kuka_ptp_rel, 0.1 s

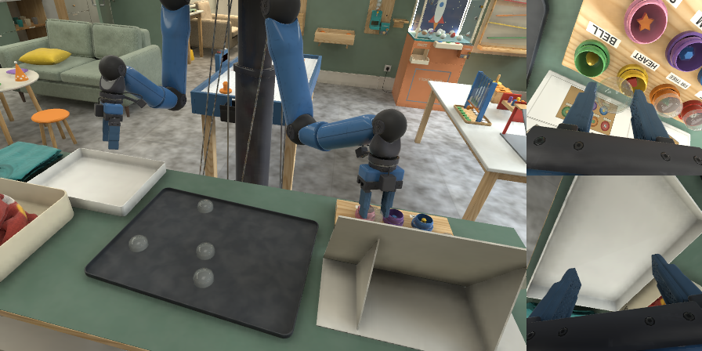R joints -10 5 125 0 -112 35, 478 -145 134, 31 5 -95, 39 90 18, 94. L joints 66 20 101 5 -111 -24, 292 653 111, 14 12 -98, -64 77 0, 46. Torso joints 665. Base. Camera 994 745 625, -71 -44 -55, -55 84 4

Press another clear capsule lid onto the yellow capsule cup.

R: PTP_REL {A1 0.05, A2 -0.01, A3 -0.01, A4 0.03, A5 0.01, A6 -0.03}
L: PTP_REL {A1 0.73, A2 0.99, A3 -1.98, A4 0.14, A5 0.66, A6 -0.84}
L: GRIP(34.9)
